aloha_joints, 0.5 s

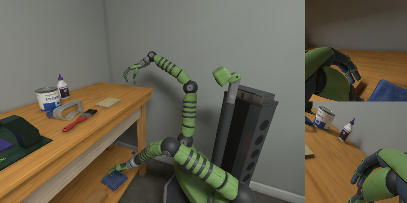R joints 45 -18 5 67 12 70 -30, 371 -590 1050, 28 -8 -96, 92 -27 29, 50, tips 15 8 146, 23 73 144, 6 73 144. L joints -50 74 2 84 -117 38 153, 562 -370 377, 21 -35 -91, -97 4 -24, 62, tips 15 -2 145, 23 -79 143, 6 -79 144. Torso joints 14. Camera 639 517 1324, -35 -86 -37, -93 38 1
[-0.880, 1.297, 0.028, 1.471, -2.044, 0.657, 2.673, 0.53, 0.015, -0.002, 0.145, 0.023, -0.079, 0.143, 0.006, -0.079, 0.144, 0.784, -0.306, 0.090, 1.163, 0.204, 1.219, -0.526, 0.42, 0.015, 0.008, 0.146, 0.023, 0.073, 0.144, 0.006, 0.073, 0.144, 0.014]

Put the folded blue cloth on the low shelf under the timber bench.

[-0.884, 1.129, 0.035, 1.735, -2.141, 0.681, 2.713, 0.80, 0.015, 0.014, 0.145, 0.023, -0.094, 0.144, 0.006, -0.094, 0.144, 0.784, -0.306, 0.089, 1.163, 0.204, 1.219, -0.526, 0.43, 0.015, 0.008, 0.146, 0.023, 0.073, 0.144, 0.006, 0.072, 0.144, 0.014]
